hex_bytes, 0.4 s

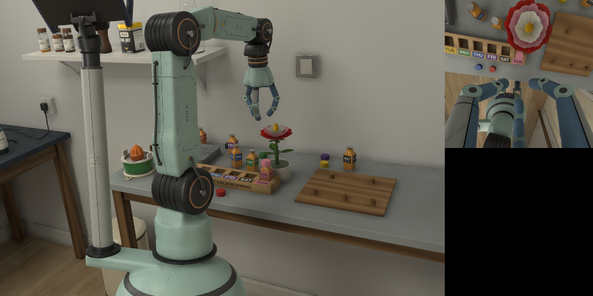R 88 428 1355, 1 100 0, 66 0 -75, 40, tips 0 -28 147, 24 14 146, -25 14 147. Base. Camera 702, -3 37 93, 100 7 0

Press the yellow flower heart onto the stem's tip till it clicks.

done
